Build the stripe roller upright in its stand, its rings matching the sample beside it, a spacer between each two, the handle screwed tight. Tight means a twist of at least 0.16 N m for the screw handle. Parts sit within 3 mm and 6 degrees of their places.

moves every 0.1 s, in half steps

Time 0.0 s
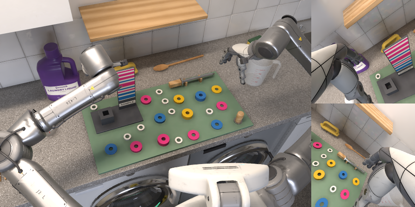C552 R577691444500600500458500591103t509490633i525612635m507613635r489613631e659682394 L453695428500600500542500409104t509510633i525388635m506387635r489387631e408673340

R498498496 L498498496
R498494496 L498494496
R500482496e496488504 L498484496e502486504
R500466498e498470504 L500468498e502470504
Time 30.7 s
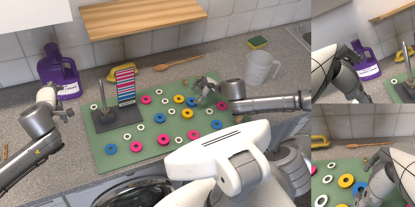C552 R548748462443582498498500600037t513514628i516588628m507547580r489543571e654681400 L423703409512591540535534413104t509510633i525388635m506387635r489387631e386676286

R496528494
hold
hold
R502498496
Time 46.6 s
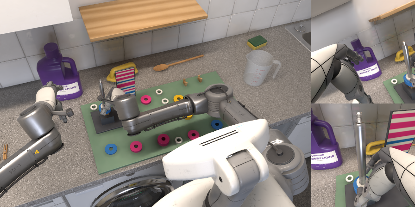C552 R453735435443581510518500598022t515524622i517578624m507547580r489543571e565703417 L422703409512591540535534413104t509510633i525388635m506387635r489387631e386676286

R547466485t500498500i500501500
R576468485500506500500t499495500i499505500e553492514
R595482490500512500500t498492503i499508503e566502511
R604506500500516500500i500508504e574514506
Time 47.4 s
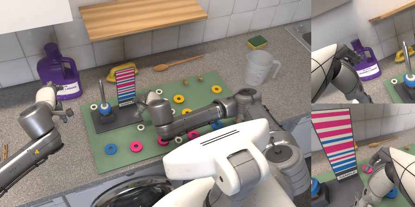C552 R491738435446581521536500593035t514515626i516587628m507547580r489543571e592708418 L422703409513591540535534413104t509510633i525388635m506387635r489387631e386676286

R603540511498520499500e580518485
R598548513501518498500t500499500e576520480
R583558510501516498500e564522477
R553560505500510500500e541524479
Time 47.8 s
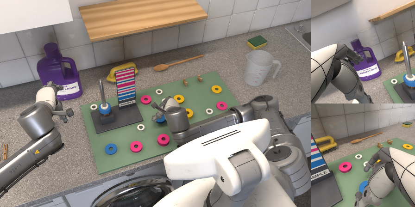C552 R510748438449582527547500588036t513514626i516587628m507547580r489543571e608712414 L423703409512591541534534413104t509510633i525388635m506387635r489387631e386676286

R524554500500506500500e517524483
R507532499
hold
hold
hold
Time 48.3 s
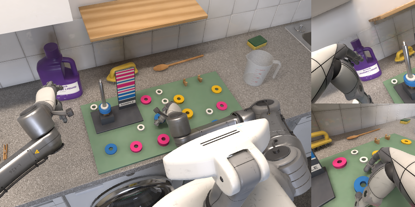C552 R511754438449582528548500588036t513514626i516587628m507547580r489543571e611716411 L422703409512591540535534413104t509510633i525388635m506387635r489387631e386676286

R504508502
R504518502
R504520500
R503518499t500502498i500498498
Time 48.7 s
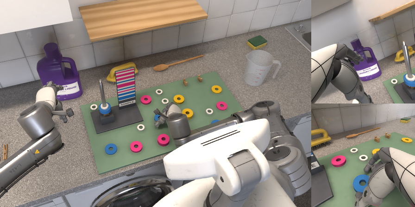C552 R511757438450582528548500588036t513514626i516587628m507547580r489543571e611717411 L422703409512591540535534413104t509510633i525388635m506387635r489387631e386676286

R503512499500500500500t501505496i500495496
hold
R503502499i501496498
Ri500496499
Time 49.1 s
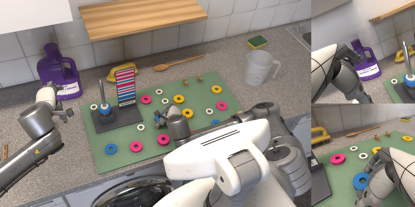C552 R511759438450582528548500588029t514519623i516582624m507547580r489543571e611718410 L422703409512591540535534413104t509510633i525388635m506387635r489387631e386676286

Rt500500501
Rt499500503i500498499
Rt500504502i501495499m500500498r500501498
R501500498t500508500i501493498m500500496r500500497
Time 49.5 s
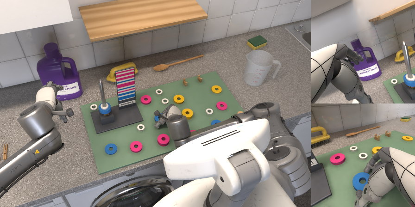C552 R512760438450582528548500588029t514518624i517580623m507547580r489543571e611718410 L423703409512591540535534413104t509510633i525388635m506387635r489387631e386676286

R501500498t500508500r500500497
Rt501508498i501493499m500500497r500500497
R501496498t501508498m500500497r500500497
R498472499t501508497m500500497r500500497e495484511
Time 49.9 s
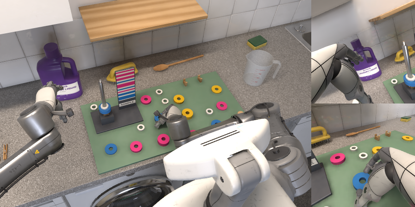C552 R511760438450582527548500588026t515520624i517578623m507547575r489544567e611718410 L422703409512591540535534413104t509510633i525388635m506387635r489387631e386676286

R494444499500498500500t501507497i501493498m500500497r500500497e489472519
R478424496500496500500t500507497m500500497r500501497e475466526
R458414491500492500500e456466528
R442410488500490500500t500506499m500500497r500501497e443462528
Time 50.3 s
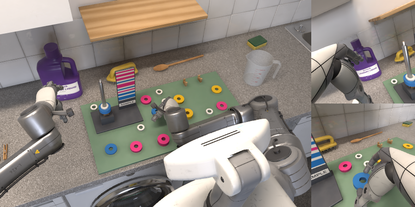C552 R508748438449582526546500589025t515521622i517578623m507547571r489544563e606712415 L423703409512591540535534413104t509510633i525388635m506387635r489387631e386676286

R436410490501488498500e436460528
R434408489500488500500t500507499i501492499m500501498r500501498e433456526
R437410488500488500500e434456522
R437408488500488500500e433452520
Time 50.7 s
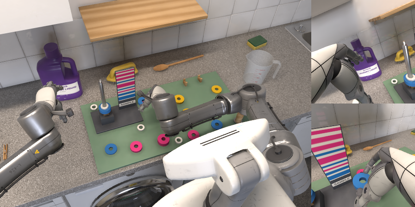C552 R492726435447582522538500593025t515521622i517577624m507548568r489546560e593703420 L422703409512591540535534413104t509510633i525388635m506387635r489387631e386676286

R436410490500488500500e434450518
R436410490500488500500e434448513
R435408487499488502500e436446510
R437408488501488503500e438444506
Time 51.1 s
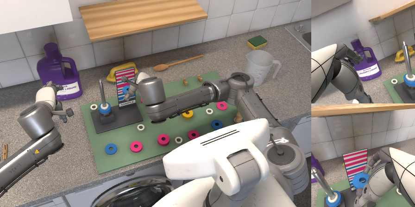C552 R478708433446582517530500595025t515521622i517577624m507548568r489546560e579691423 L422703409512591540535534413104t509510633i525388635m506387635r489387631e386675286

R435414492502488501500e435442503
R425430500500488500500e435450498
R415452507499486502500e435464492
R424480515501488503500e450482490
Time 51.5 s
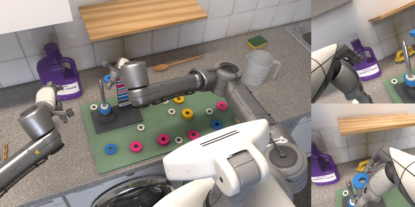C552 R461693433445583511521501598025t515521622i517577624m507548568r489546560e565681423 L422703409512591540535534413104t509510633i525388635m506387635r489387631e386676286

R444498516501492503500e460490490
R473506511
hold
hold
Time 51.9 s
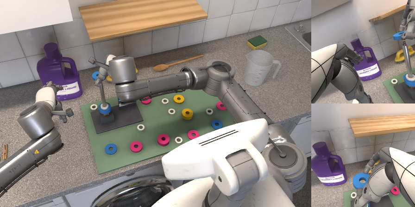C552 R453693435444582509517501599025t515521622i517577624m507548568r489546560e560679422 L422703409512591540535534413104t509510633i525388635m506387635r489387631e386676286

hold
hold
hold
hold
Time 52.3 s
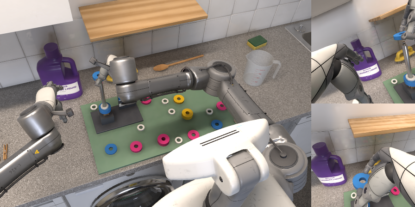C552 R453693435443582510517500598025t515521622i517577624m507548568r489546560e560680422 L422703409512591541535534413104t509510633i525388635m506387635r489387631e386676286

hold
hold
R504514497506500501500
R504530495510500502500
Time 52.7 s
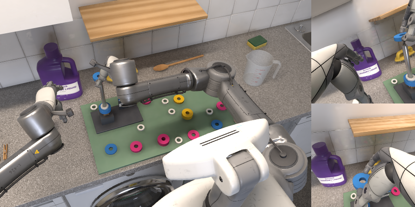C552 R453696435443581512517498598025t515521622i517577624m507548568r489546560e560680422 L422703409512591540535534413104t509510633i525388635m506387635r489387631e386676286

R504544495
R503554499504500502500
R503576499e508544493
R505602498e511554490
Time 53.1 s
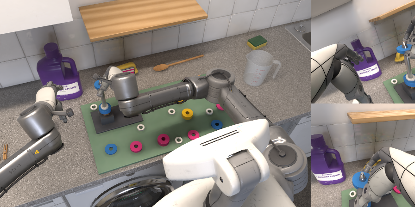C552 R453706435443581514517495598025t515521622i517577624m507548568r489546560e562688421 L423703409512591541534534413104t509510633i525388635m506387635r489387631e386676286

R503616499e511564485
R503612499t501506499i501493498r500501500e509562485
R504592497t500502499i500497499e507550486
R504566497t500501500i500499500r500499500
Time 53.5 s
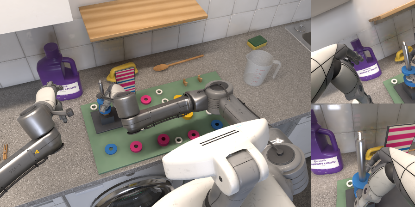C552 R453731435443581514517495598028t515519622i517579624m507548568r489546560e564700418 L422703409512591540535534413104t509510633i525388635m506387635r489387631e386676286

R504536497t500501500i500500499r500499500
Rt500501500i501500500
R503500499t500499500i500500499
Rt500497502i500502500
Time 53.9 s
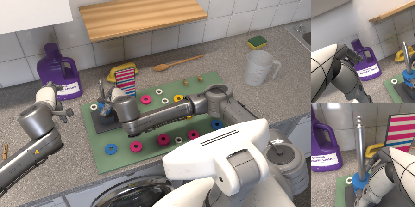C552 R453734435443581514517495598030t514518622i517581624m507548568r489545560e565703417 L422703409512591540535534413104t509510633i525388635m506387635r489387631e386676286

Rt498493507i499508504m500499503r500499503
Rt499495505i499509505m500500506r500499506
Rt499498503i499505503m500499508r500498508
Rt500502499i500500501m500500507r500499506
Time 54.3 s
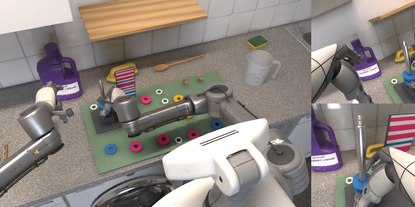C552 R453734435443581514517495598039t513513628i516589628m507547576r489543567e565703417 L422703409512591540535534413104t509510633i525388635m506387635r489387631e386676286

Ri500498500m500500505r500500504
R504496500m500500503r500500503
Rm500500502
hold
hold
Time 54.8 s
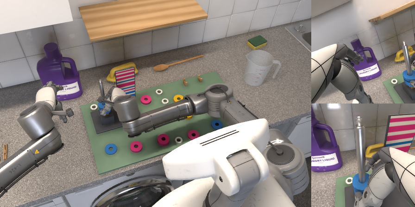C552 R453734435443581514517495598036t513514627i516587628m507547580r489543571e565703417 L422703409512591540535534413104t509510633i525388635m506387635r489387631e386676286

R520480490
R543466483t500501499i500498498
R569468484498502499500t501505495i500495495e550490515
R587484492498504499500t501504496e568496514
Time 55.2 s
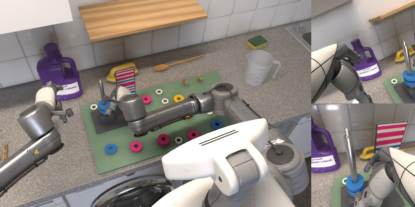C552 R461729433443581514518496598033t514516625i516584626m507547580r489543571e571702419 L422703409513591541535534413104t509510633i525388635m506387635r489387631e386676286

R596508507498504499500t501503497i501496497e583506510
R600528523498506499500i500496499e591516503
R598532537498506499500t500501500i500496500e598512499
R591526547498506499500t500502500e592504497
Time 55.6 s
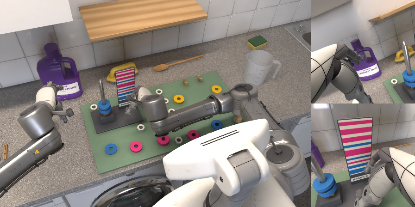C552 R478733436443581515521497598028t514519622i517580623m507547580r489543571e590704420 L423703409513591540534534413104t509510633i525388635m506387635r489387631e386676286

R578522565496506498500t501504500e579494497
R566522580496508498500e565488497
R560522588498508499500e556486498
R558522589499506502500i501497500e548488496
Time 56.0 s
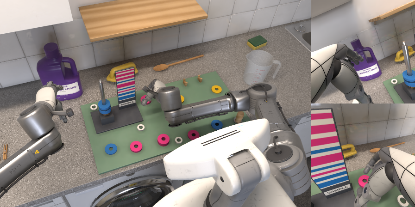C552 R495738453445582516527499596023t515523622i517578623m507547580r489543571e605702419 L422703409512591541535534413104t509510633i525388635m506387635r489387631e386676286

R558524589497506501500i500499500e540492495
R556526588498508499500t500501500e531494495
R552534582500506500500e523500493
R544544571500506500500i500501500e515510492
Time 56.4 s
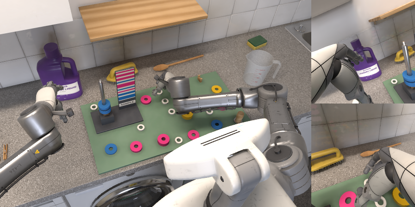C552 R507745471446582517531500595022t515523622i517577623m507547580r489543571e613700418 L423703409512591540534534413104t509510633i525388635m506387635r489387631e386676286

R529552542e502522492
R512550517e495528491
R502532501e492520494
R500510496
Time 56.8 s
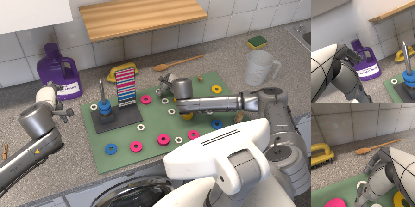C552 R510754478446582518532500595022t515524622i517578623m507547580r489543571e614704416 L423703409512591540535534413104t509510633i525388635m506387635r489387631e386676286

hold
hold
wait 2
R500498500
hold
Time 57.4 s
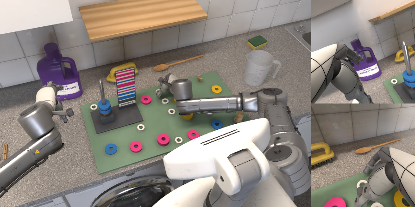C552 R510755477446582518532500595022t515524622i517578623m507547580r489543571e614705416 L423703409512591540535534413104t509510633i525388635m506387635r489387631e386676286

hold
R501498498
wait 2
R503516499
R501530498t500502500i500498500
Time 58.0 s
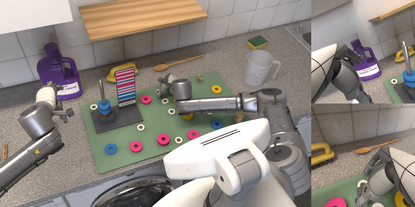C552 R510756478446582518532500595022t515524622i517578623m507547580r489543571e613705416 L423703409512591540535534413104t509510633i525388635m506387635r489387631e386676286

R501524498t501505500i501495500
R501510498
Rt501505500i501495500
Rt501505500i500495500
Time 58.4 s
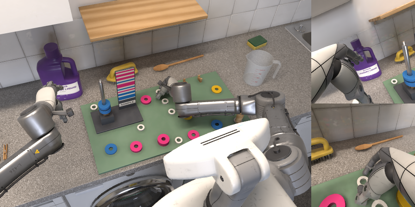C552 R510759478446582518532500595015t516529622i518572623m507547580r489543571e613708415 L423703409512591540535534413104t509510633i525388635m506387635r489387631e386676286

Rt501505500i500495500
R503498499t500501500i500499500
Rt500503499i500497499m500500499r500500499
Rt500506498i501494497m500500497r500500497
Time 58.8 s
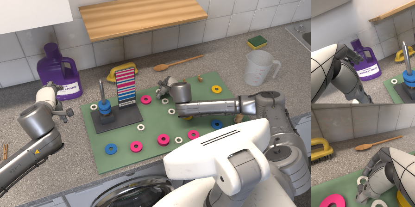C552 R510759478446582518532500595012t516530623i518571624m507547579r489543571e613708415 L423703409512591540535534413104t509510633i525388635m506387635r489387631e386676286

R501494498t500508498i501493497m500500496
R502472496t501509498i502491497r500500497
R498444490t500508498i501493498m500500497r500500497e503470512
R488428465500498500500t500505498i500495498m500500497r500500497e499466515
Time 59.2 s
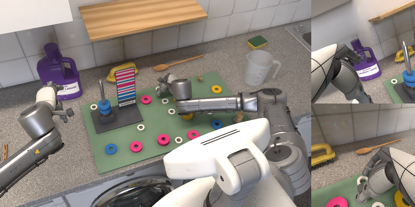C552 R509752476446582519532500595012t516530623i518571624m507547575r489543567e613705416 L423703409512591540534534413104t509510633i525388635m506387635r489387631e386676286

R477424441500496500500i500495498m500500497r500500497e494472513
R467426425500496500500i501494498m500500497r500501497e485476513
R462426420500496500500t500506499m500500497e475476515
R458428421498494499500t500507498i501493497m500500497r500501498e464478516
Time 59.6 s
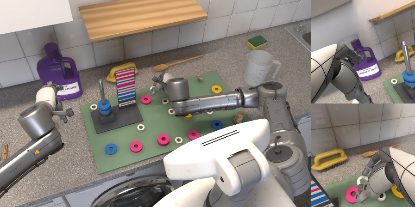C552 R502736461445582517530500595012t516530622i518570624m507547571r489544563e612699419 L423703409512591540535534413104t509510633i525388635m506387635r489387631e386676286

R452428422498494499500t500508498i501492497m500501497r500501498e455478516
R449430425498494499500t500509498i501491497e446478517
R445428428500494500500t500509498m500501498r500501498e437476517
R440428434500494500500t500509497r499501499e428474517
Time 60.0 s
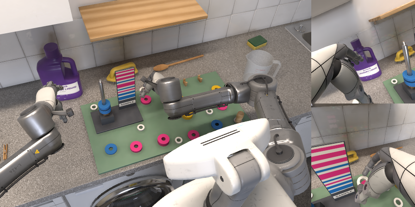C552 R491722446444582515526500597012t516531623i518570624m507548568r489546561e601695422 L423703409512591540535534413104t509510633i525388635m506387635r489387631e386676286

R435424441498494499500t500509497e420468515
R433420455498494499500t500509497e417462512
R432414466500494500500t500508498i501492497e421454509
R432414479500494500500t500507498i501493497e424448506
